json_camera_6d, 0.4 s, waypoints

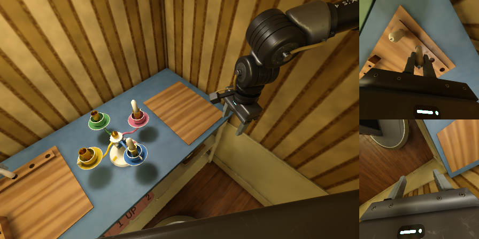R 174 10 550, 0 59 80, -39 -74 55, 70. L -731 211 681, 0 59 81, 24 -78 57, 19. Base. Camera 1529, 0 -60 -80
{"right": {"position": [0.174, 0.010, 0.550], "rotation": [-0.922, 0.311, -0.231, -0.387, -0.742, 0.547], "gripper": 0.070}, "left": {"position": [-0.731, 0.211, 0.681], "rotation": [-0.970, -0.200, 0.141, 0.245, -0.781, 0.574], "gripper": 0.019}, "base": [0.000, 0.000, 0.000]}

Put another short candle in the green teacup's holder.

{"right": {"position": [0.175, 0.011, 0.549], "rotation": [-0.922, 0.311, -0.231, -0.387, -0.743, 0.546], "gripper": 0.070}, "left": {"position": [-0.719, 0.137, 0.589], "rotation": [-0.915, -0.326, 0.237, 0.403, -0.736, 0.545], "gripper": 0.000}, "base": [0.000, 0.000, 0.000]}
